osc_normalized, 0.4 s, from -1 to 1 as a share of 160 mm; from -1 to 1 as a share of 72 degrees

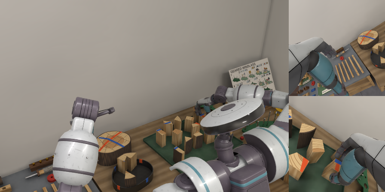R 753 -458 109, 2 0 -100, 100 6 2, 53, tips 21 22 153, 30 95 154, 6 95 154. L 434 476 515, 0 0 -100, -100 0 0, 119, tips 21 14 152, 30 -130 154, 6 -130 154. Base. Camera -607 812 1368, 73 -44 -52, -52 -85 -1

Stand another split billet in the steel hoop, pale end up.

[-0.001, 0.001, -0.005, 0.000, 0.000, 0.000, 0.27, 0.000, 0.032, 0.000, 0.000, -0.025, 0.000, -0.001, -0.036, 0.000, 0.000, 0.000, 0.000, 0.000, 0.000, 0.000, -1.00, 0.000, 0.000, 0.000, 0.000, 0.000, 0.000, 0.000, 0.000, 0.000, 0.000, 0.000, 0.000]
